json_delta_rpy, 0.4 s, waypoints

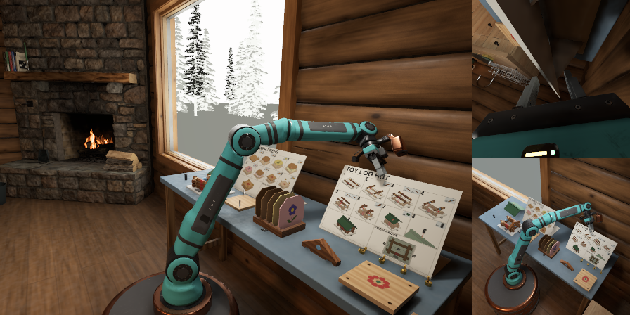R 669 -533 256, -41 -62 -67, 87 -6 -49, 50. Base. Camera -448 -938 540, 63 74 -21, 76 -64 3

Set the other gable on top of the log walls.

{"arm": {"position": {"x": 0.4, "y": 0.1, "z": -0.8}, "grip": 0.13}}
